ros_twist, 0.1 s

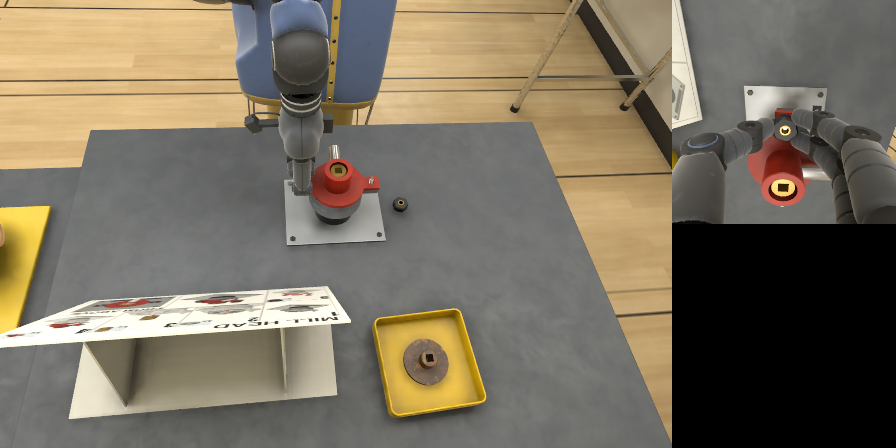R 574 -8 123, 1 1 -100, -100 -6 -1, 18, tips 0 -22 176, 15 18 177, -15 19 178. Base. Camera 1050 8 763, -51 6 -86, 0 100 7

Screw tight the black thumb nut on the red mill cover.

twist: {linear: {x: 0.002, y: 0.007, z: 0.001}, angular: {x: 0.01, y: 0.00, z: -0.93}}
gripper: {position: 0.003}
thumb: {thumb_x: 0.000, thumb_y: 0.000, thumb_z: 0.000}
index: {index_x: 0.000, index_y: 0.000, index_z: 0.000}
middle: {middle_x: 0.000, middle_y: 0.000, middle_z: 0.000}
cmd_vel: {linear: {x: 0.000, y: 0.000}, angular: {z: 0.00}}
